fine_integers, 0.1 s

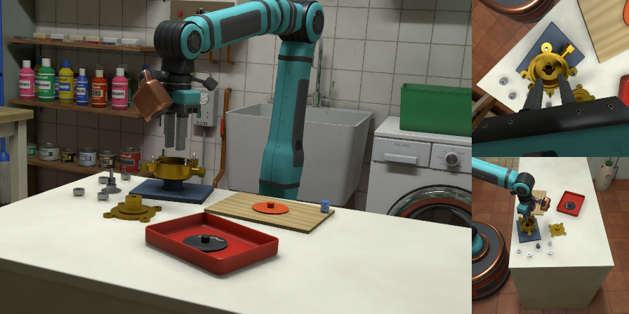R 531 -8 116, 0 0 -100, 22 98 0, 28. Camera 1495 763 351, -83 -52 -21, -54 84 6
53066,-779,11588,-3474,-31217,-59,2826

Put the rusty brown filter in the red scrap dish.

52904,-1006,11322,-3468,-31194,43,2826
